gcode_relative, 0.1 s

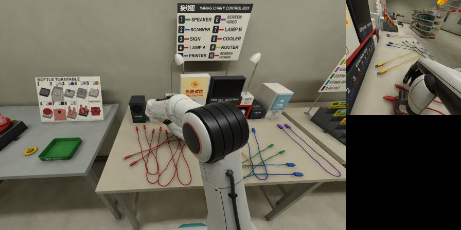R 613 36 36, 39 -18 -90, -46 -89 -2, 12, tips 24 42 154, 25 89 156, 9 62 105, -14 57 93, -30 56 84. Base. Head -3 37. Camera 28 153 622, 80 -4 -60, -5 -100 0

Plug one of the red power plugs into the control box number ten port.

G91 G1 X0.5 Y-1.6 Z-5.1 A-1.1 B-1.0 C-1.8 S8.9
M100 (ring) 0.0 0.0 0.9
